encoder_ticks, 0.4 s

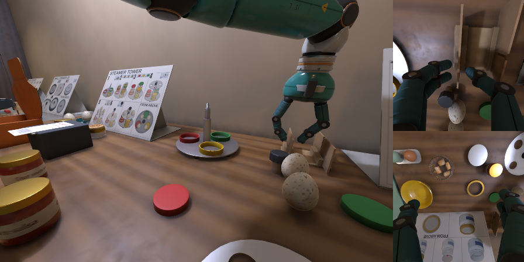R joints 5 133 30 114 136 -88 -51, 325 -296 283, 0 0 -100, 0 100 0, 126, tips 0 -75 146, 12 74 147, -12 74 147. L joints 106 17 -82 45 -88 85 -41, 601 -8 68, 9 6 -99, -1 -100 -7, 22, tips 0 20 146, 12 -19 147, -12 -19 147. Torso joints 468. Base. Head 29 17. Camera 189 45 183, 84 46 -30, 48 -88 0
2106,3558,2394,3347,3593,1050,1473,126,0,-75,146,12,74,147,-12,74,147,3253,2246,1115,2560,1047,3019,1578,22,0,20,146,12,-19,147,-12,-19,147,468,0,0,2048,2373,2244

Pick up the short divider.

2106,3558,2394,3347,3593,1050,1472,126,0,-75,146,12,74,147,-12,74,147,3246,2245,1113,2562,1044,3011,1580,17,0,15,146,12,-15,147,-12,-15,147,468,0,0,2048,2373,2244
